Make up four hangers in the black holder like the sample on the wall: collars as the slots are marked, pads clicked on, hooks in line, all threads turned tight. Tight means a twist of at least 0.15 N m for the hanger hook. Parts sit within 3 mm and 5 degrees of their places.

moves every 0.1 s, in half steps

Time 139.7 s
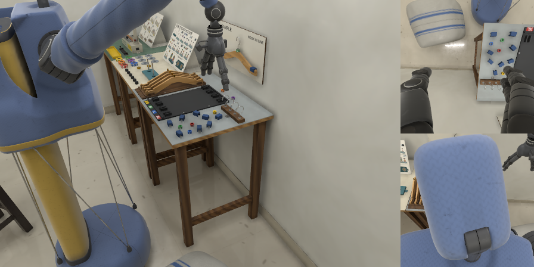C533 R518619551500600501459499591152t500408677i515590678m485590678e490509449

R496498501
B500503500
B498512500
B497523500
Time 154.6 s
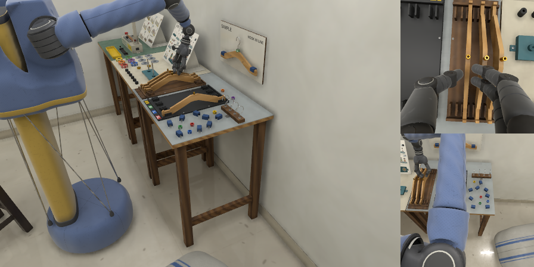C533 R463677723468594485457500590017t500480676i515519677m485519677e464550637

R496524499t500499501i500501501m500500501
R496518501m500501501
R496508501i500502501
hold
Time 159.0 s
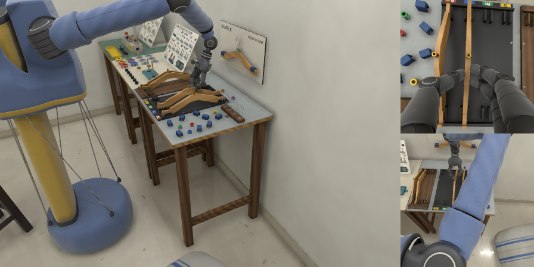C533 R493679663464592487458497591006t500486676i515514678m485514678e478544587

R498508501499500498500
R496508499501500496500
R494506500e501504497
R494504500501500497500e500502500
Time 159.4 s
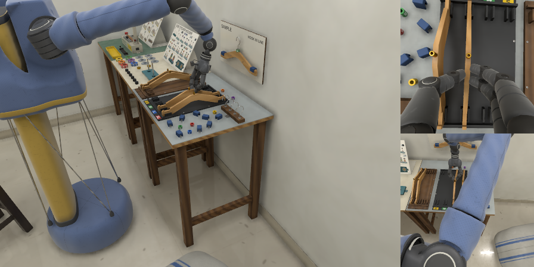C533 R493681662466593487458497591006t500486676i515514678m485514678e478545586

hold
hold
Rt500523488i500479490
hold
R498496501
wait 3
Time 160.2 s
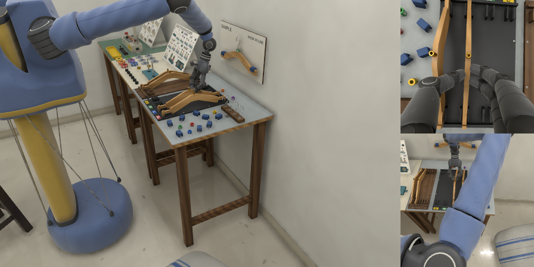C533 R493681663467593487458497591006t500486676i515514678m485514678e478545586

R496498501t500515494i500487495m500488496
Rt500503499i500498499m500498499
Rt500499500i500501500m500501500
Rt500498500i500502500m500502500
Rt500497500i500503500m500503500
Rt500495500i500506500m500505500
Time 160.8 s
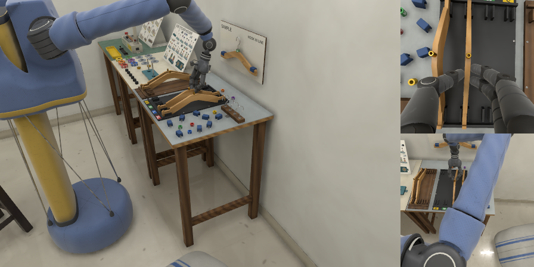C533 R492681663466593487458497591012t500482677i515517678m485517678e478545586

Rt500494500m500505500
Rt500496500
hold
hold
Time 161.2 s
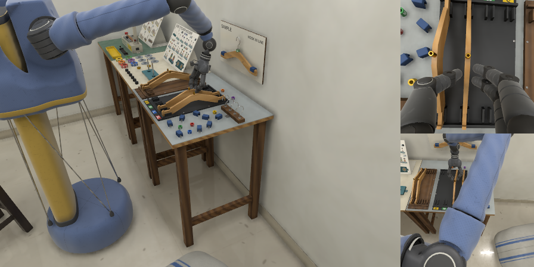C533 R492681663466593487458497591022t500477677i515522678m485521678e478545586

R498488501
R497464499
R491446509
R480448534
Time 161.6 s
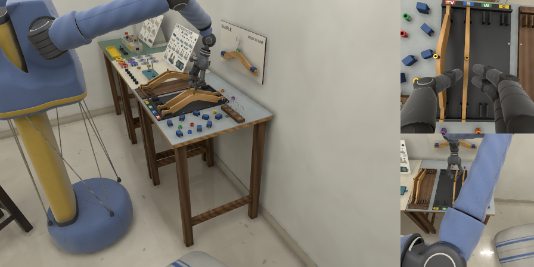C533 R492673664467593487458497591022t500477677i515522678m485522678e477541585

R468460561
R458478584e489498569
R453492594e489508582
R452496596499500498500e487510582
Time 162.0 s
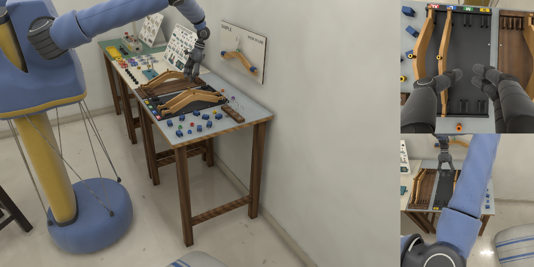C533 R483670682466593487458498591022t500477677i515522678m485522678e475540597

R451498594
R451498594499500498500
R451498594
R451500594499500498500
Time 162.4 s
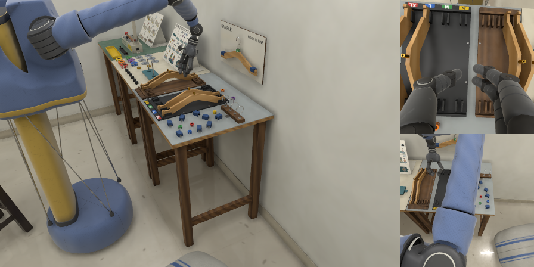C533 R474670702467593486458499591022t500477677i515522678m485522678e472542615

R452500596e470512588
R452498596e467512589
R451496594501498497500
R455500587
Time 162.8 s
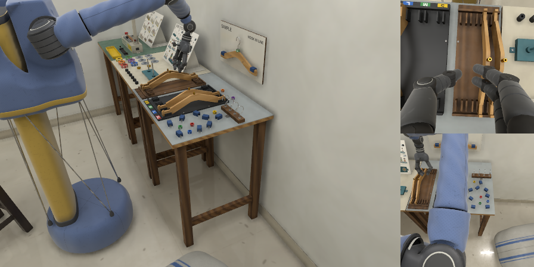C533 R464670722469594485457500590022t500477677i515522678m485522678e465545633

R462504574
R470510556
R480510536
R491504516
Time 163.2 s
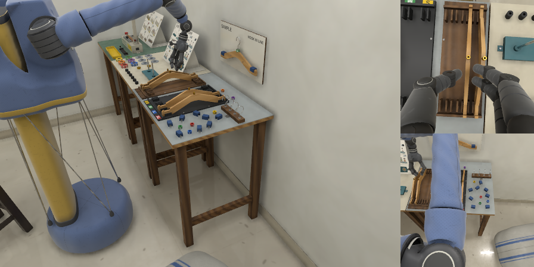C533 R459672733469594485457500590022t500477677i515522678m485522678e460549644

hold
hold
hold
hold
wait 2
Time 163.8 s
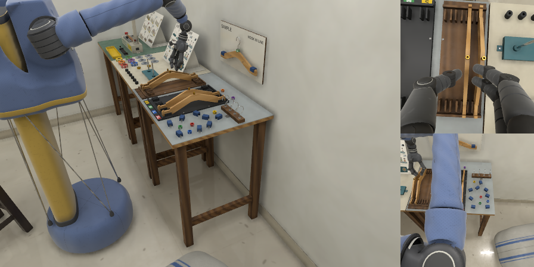C533 R459672733469594486457500590022t500477677i515522678m485522678e460549644

R495510497t500501500i500498500m500499500
R494524496t500505499i500496499m500497499
R495530497t500502499i500498499m500499499
R498528501t500505498i500496498m500496499
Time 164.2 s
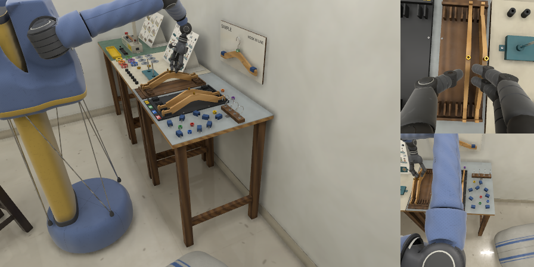C533 R459676732469594486457500590017t500480676i515519678m485520677e461552644

R496524501t500499501i500501501m500500501e494514515
R496518501i500501501e496512512
R496508501
hold
